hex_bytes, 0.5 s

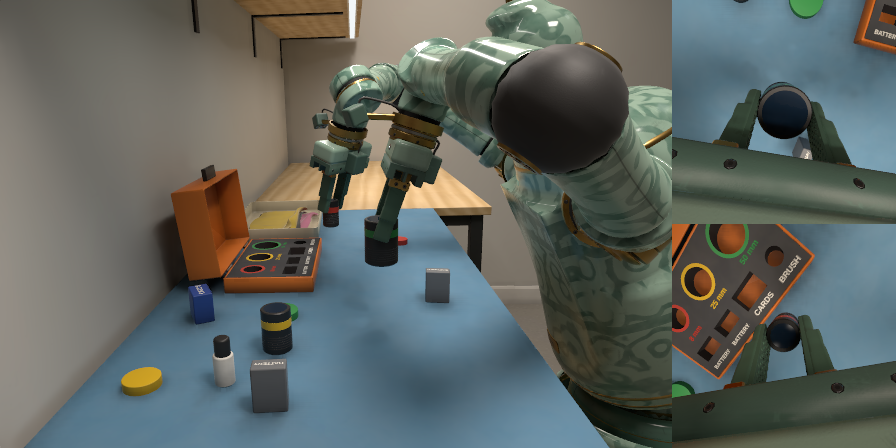R -15 190 919, -24 95 20, 65 0 76, 29. L 58 173 665, -32 95 0, 3 1 100, 45. Base. Camera 1087, -1 24 97, 100 3 0

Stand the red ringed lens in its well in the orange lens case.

8B244988393E7FF441DE082F7427F3800800800B9E800800800
